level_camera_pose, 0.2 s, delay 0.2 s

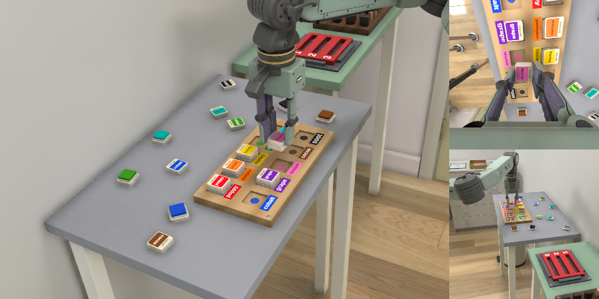R 56 548 825, 0 100 1, -82 0 58, 32. Camera 624, -5 57 82, 100 8 0
R514637456500600501418500558032

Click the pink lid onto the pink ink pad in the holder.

R514637451500600500414500551023
